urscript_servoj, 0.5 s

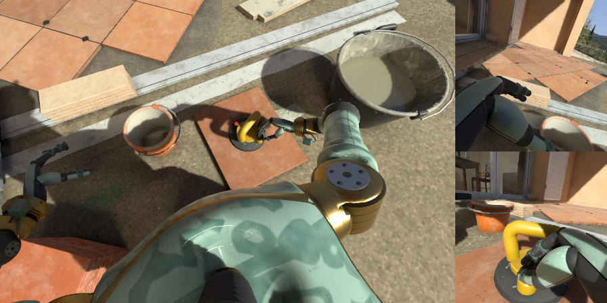R joints 57 46 16 46 -106 79 67, 326 -278 80, -2 71 -70, 93 27 25, 7, tips 13 30 104, 18 49 105, 4 49 104. L joints 139 41 -24 124 -69 58 67, 396 230 293, 36 -79 -49, -91 -40 -2, 81, tips 13 10 103, 18 -89 104, 3 -89 105. Torso joints 24. Camera 99 -22 739, 33 -16 -93, -44 -90 0
servoj([1.0004, 0.8008, 0.2769, 0.7992, -1.8436, 1.3774, 1.1746]) # right
rq_move(234) # right
set_thumb([0.013, 0.030, 0.104]) # right
set_index([0.018, 0.049, 0.105]) # right
set_middle([0.004, 0.049, 0.104]) # right
servoj([2.4230, 0.7079, -0.4214, 2.1710, -1.2037, 1.0057, 1.1780]) # left
rq_move(0) # left
set_thumb([0.013, 0.010, 0.103]) # left
set_index([0.018, -0.089, 0.104]) # left
set_middle([0.003, -0.089, 0.105]) # left
set_torso([0.024])

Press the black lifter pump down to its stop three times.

servoj([1.3369, 0.9099, 0.1278, 1.1441, -1.9430, 1.2759, 1.0920]) # right
rq_move(230) # right
set_thumb([0.013, 0.029, 0.104]) # right
set_index([0.018, 0.049, 0.106]) # right
set_middle([0.002, 0.050, 0.108]) # right
servoj([2.4308, 0.7085, -0.4295, 2.1735, -1.2093, 1.0080, 1.1821]) # left
